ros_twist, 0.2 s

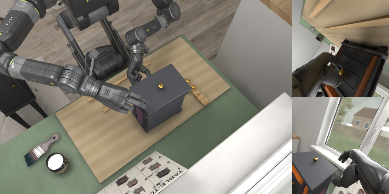R 619 -189 1087, 35 50 -79, 79 29 53, 60, tips 15 9 125, 24 84 125, 7 84 126, -10 40 66, -22 39 59. L 532 -71 935, 100 1 2, -2 87 50, 21, tips 15 -28 124, 24 -63 126, 6 -64 126, -10 -42 58, -22 -41 53. Base. Camera 926 -383 1887, -34 26 -90, 59 80 1

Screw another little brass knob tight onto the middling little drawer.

right_twist: {linear: {x: 0.000, y: 0.000, z: 0.000}, angular: {x: 0.00, y: 0.00, z: 0.00}}
right_gripper: {position: 0.060}
right_thumb: {thumb_x: 0.000, thumb_y: 0.000, thumb_z: 0.000}
right_index: {index_x: 0.000, index_y: 0.000, index_z: 0.000}
right_middle: {middle_x: 0.000, middle_y: 0.000, middle_z: 0.000}
right_ring: {ring_x: 0.000, ring_y: 0.000, ring_z: 0.000}
right_little: {little_x: 0.000, little_y: 0.000, little_z: 0.000}
left_twist: {linear: {x: 0.000, y: -0.004, z: 0.005}, angular: {x: -1.94, y: 0.13, z: -0.01}}
left_gripper: {position: 0.020}
left_thumb: {thumb_x: 0.000, thumb_y: 0.000, thumb_z: 0.000}
left_index: {index_x: 0.000, index_y: 0.000, index_z: 0.000}
left_middle: {middle_x: 0.000, middle_y: 0.000, middle_z: 0.000}
left_ring: {ring_x: 0.000, ring_y: 0.002, ring_z: 0.018}
left_little: {little_x: -0.001, little_y: 0.004, little_z: 0.011}
cmd_vel: {linear: {x: 0.000, y: 0.000}, angular: {z: 0.00}}
